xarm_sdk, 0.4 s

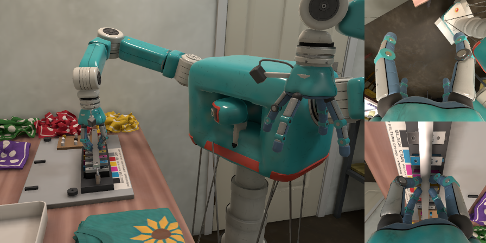R 421 -292 104, -5 3 -100, 36 -93 -5, 23, tips 0 -18 122, 19 0 123, 0 19 122, -18 0 123. L 317 333 301, 1 1 -100, 0 -100 -1, 126, tips 0 73 123, 73 0 123, 0 -73 123, -73 0 123. Base. Camera 817 598 488, -62 -73 -30, -77 64 3
right.set_servo_cartesian([420.9, -291.8, 104.3, -177.2, 2.0, 21.4])
right.set_gripper_position(154)
right.move_thumb(0.0, -17.6, 122.3)
right.move_index(18.8, 0.0, 122.5)
right.move_middle(0.0, 18.6, 122.3)
right.move_ring(-18.0, 0.0, 122.6)
left.set_servo_cartesian([316.7, 332.6, 300.9, -179.6, -0.5, -0.1])
left.set_gripper_position(850)
left.move_thumb(0.0, 72.7, 123.1)
left.move_index(72.8, 0.0, 123.1)
left.move_middle(0.0, -72.8, 123.1)
left.move_ring(-72.8, 0.0, 123.1)
base.move(0.0, 0.0, 0.0)

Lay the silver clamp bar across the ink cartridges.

right.set_servo_cartesian([420.2, -292.0, 94.5, -176.1, 3.7, 21.9])
right.set_gripper_position(54)
right.move_thumb(0.0, 0.3, 112.4)
right.move_index(-6.2, 0.0, 108.1)
right.move_middle(0.0, -6.3, 107.8)
right.move_ring(7.4, 0.0, 108.0)
left.set_servo_cartesian([316.5, 332.6, 300.9, -179.6, -0.5, -0.1])
